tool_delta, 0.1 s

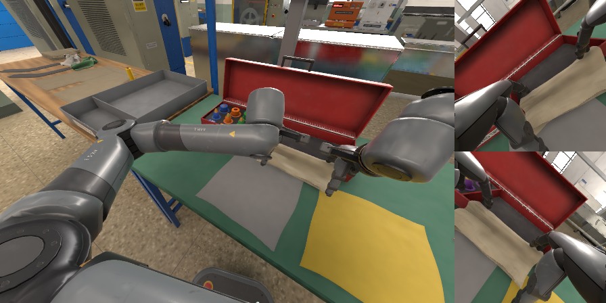R 294 353 249, -1 100 -1, 51 1 86, 96, tips 17 -12 122, 29 109 122, 6 115 122, -13 40 67. L 141 356 352, 0 100 -1, -50 -1 -87, 96, tips 17 12 122, 30 -115 120, 6 -127 117, -13 -40 66. Base. Head 14 46. Camera 418, 0 72 70, 100 0 0

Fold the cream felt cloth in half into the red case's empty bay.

R500498499500500500500t500500500i500498501m500493502r500501500 L500502499500500500500t500500500i499508503m500519508r500500499 B499500500
